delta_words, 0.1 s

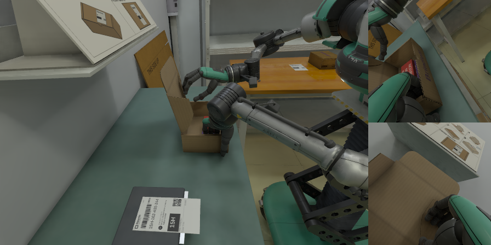R 6 287 633, -71 70 -5, -70 -71 -4, 30, tips 15 24 124, 22 69 125, 4 69 125, -13 70 121, -27 73 109. L 85 382 452, -3 100 -4, -3 -5 -100, 26, tips 15 -27 125, 21 -68 125, 4 -67 125, -12 -68 122, -28 -70 109. Base. Camera 1201, -4 54 84, 100 7 0

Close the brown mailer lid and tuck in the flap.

R left 6 down 2 away 2 tipaway 0 open 2t500500500i500502500m500501500r500500500l500500500 L down 18 near 2 tipnear 2 open 10t500500500i501481501m500499500r500500500l500500500 B500500500
